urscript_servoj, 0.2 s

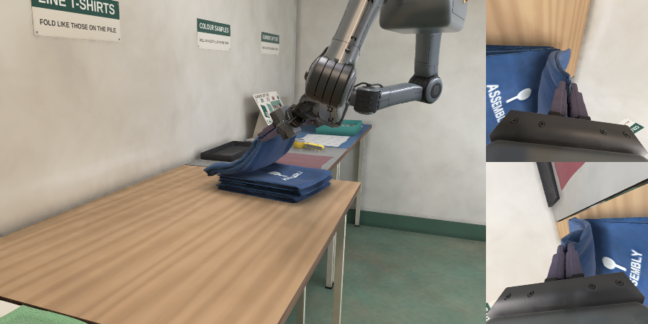R joints -2 20 -63 108 68 -39 -91, 423 -103 216, 85 -8 -53, -53 -4 -85, 6. L joints 9 36 -74 110 54 -42 -61, 435 119 201, 85 -8 -53, 53 3 85, 9. Torso joints 635. Base. Camera -277 1343 423, 53 -82 -21, -84 -54 0
servoj([-0.0271, 0.3491, -1.1020, 1.8915, 1.1868, -0.6748, -1.5951]) # right
rq_move(238) # right
servoj([0.1580, 0.6221, -1.2872, 1.9130, 0.9381, -0.7340, -1.0577]) # left
rq_move(230) # left
set_torso([0.635])
set_base([0.000, 0.000, 0.0000])

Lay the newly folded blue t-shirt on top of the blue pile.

servoj([-0.0597, 0.3564, -1.1175, 1.8547, 1.1743, -0.6244, -1.5295]) # right
servoj([0.1298, 0.6143, -1.3101, 1.8738, 0.9584, -0.6816, -1.0590]) # left
rq_move(252) # left
